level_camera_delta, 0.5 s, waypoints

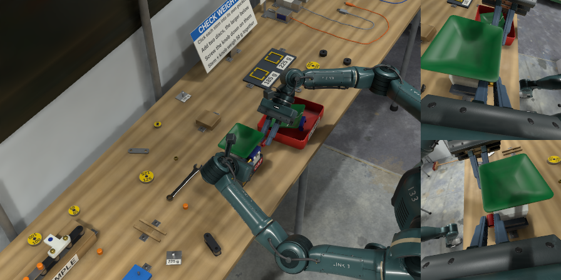R 96 1283 1175, -43 65 -63, -83 0 56, 14. L 35 1289 1086, 44 64 63, 82 0 -57, 12. Base. Camera 1395, -4 73 68, 100 6 0

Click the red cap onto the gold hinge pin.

R491500488500500500486 L500500500500500500488 B500500500
